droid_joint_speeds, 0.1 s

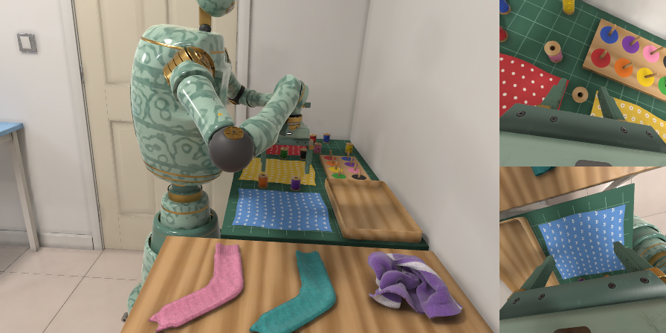R joints 51 59 -46 138 127 -137 30, 341 -250 163, 1 0 -100, -100 0 -1, 110. L joints 24 56 -38 127 52 -96 -89, 464 302 78, 56 10 -82, 18 -98 0, 59. Torso joints 310. Base. Camera 270 -1186 521, -3 93 -36, 100 5 4

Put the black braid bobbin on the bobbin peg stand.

[0.00, 0.00, 0.00, 0.00, 0.00, 0.00, 0.00, 0.00, -0.03, -0.02, -0.02, -0.05, -0.08, 0.08, -0.03, 0.46, 0.000, 0.000, 0.000, 0.00]
